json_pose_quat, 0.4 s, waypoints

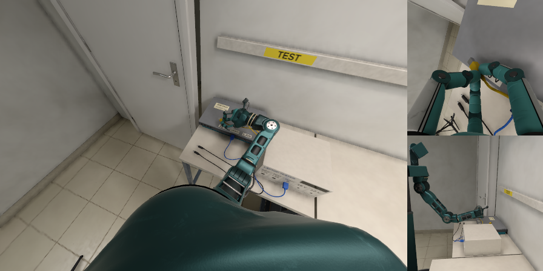R 537 -272 910, 62 41 -67, -55 -39 -74, 3, tips 0 1 144, 13 8 152, -11 7 152. Base. Head -17 55. Camera 100 -22 1467, 55 -17 -82, -30 -96 0
{"arm": {"position": [0.537, -0.272, 0.910], "rotation": [0.358, -0.809, 0.423, -0.194], "gripper": 0.003, "thumb": [0.000, 0.001, 0.144], "index": [0.013, 0.008, 0.152], "middle": [-0.011, 0.007, 0.152]}, "base": [0.000, 0.000, 0.000], "head": [-0.300, 0.960]}

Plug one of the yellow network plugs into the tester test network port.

{"arm": {"position": [0.445, -0.266, 0.905], "rotation": [0.334, -0.718, 0.536, -0.292], "gripper": 0.017, "thumb": [0.000, 0.003, 0.143], "index": [-0.022, -0.006, 0.126], "middle": [0.024, -0.009, 0.124]}, "head": [-0.297, 0.959]}
